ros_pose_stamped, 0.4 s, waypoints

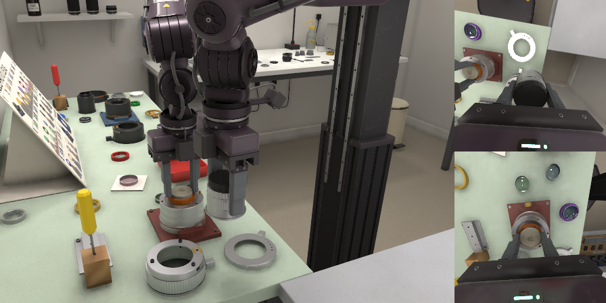R 407 102 88, 1 0 -100, -100 1 -1, 43. L 389 277 157, 0 0 -100, -6 100 0, 58. Base. Camera 611 774 471, -38 -84 -40, -91 41 1
right_pose: {position: {x: 0.4067, y: 0.1024, z: 0.0881}, orientation: {x: -0.704, y: 0.710, z: -0.004, w: 0.001}}
right_gripper: {position: 0.0425}
left_pose: {position: {x: 0.3891, y: 0.2770, z: 0.1570}, orientation: {x: -0.030, y: 1.000, z: 0.000, w: 0.001}}
left_gripper: {position: 0.0583}
base: {forward: 0.0000, left: 0.0000, turn_left: 0.000}

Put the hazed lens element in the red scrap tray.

right_pose: {position: {x: 0.4064, y: 0.1011, z: 0.1012}, orientation: {x: -0.705, y: 0.710, z: -0.004, w: 0.001}}
right_gripper: {position: 0.0342}
left_pose: {position: {x: 0.3890, y: 0.2770, z: 0.1574}, orientation: {x: -0.030, y: 1.000, z: 0.000, w: 0.001}}
left_gripper: {position: 0.0403}
base: {forward: -0.0002, left: -0.0002, turn_left: 0.000}
